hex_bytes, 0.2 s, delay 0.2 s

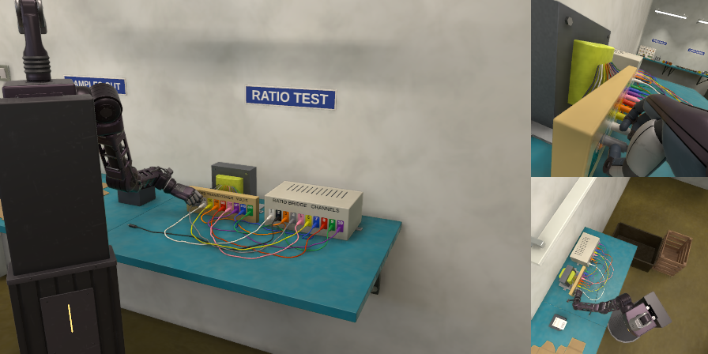R -281 675 1808, 39 86 34, 87 -22 -45, 10, tips 14 24 91, 14 57 91, 5 36 61, -8 33 53, -18 33 47. Base. Camera 724, 0 30 95, 100 0 0

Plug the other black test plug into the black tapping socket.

7717967148ED7F2687E0880080080080080080080080080080181080F800800800800800800
